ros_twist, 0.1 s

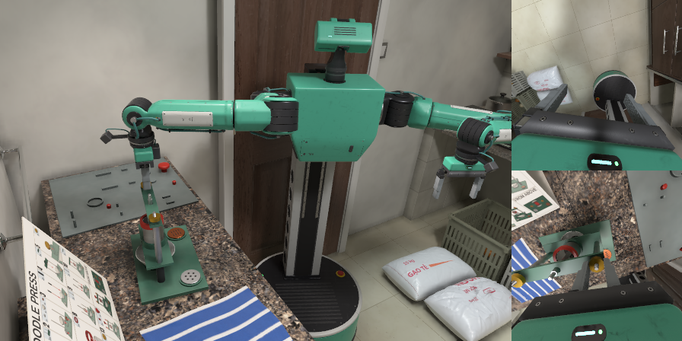R 450 -621 236, 0 0 -100, -97 -24 0, 27. L 448 318 188, 0 0 -100, 0 -100 0, 110. Base. Camera 1448 -392 814, -88 8 -47, 7 100 3

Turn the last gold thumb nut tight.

right_twist: {linear: {x: 0.003, y: 0.001, z: 0.000}, angular: {x: 0.01, y: -0.01, z: -0.97}}
right_gripper: {position: 0.000}
left_twist: {linear: {x: 0.000, y: 0.000, z: 0.000}, angular: {x: 0.00, y: 0.00, z: 0.00}}
left_gripper: {position: 0.110}
cmd_vel: {linear: {x: 0.000, y: 0.000}, angular: {z: 0.00}}
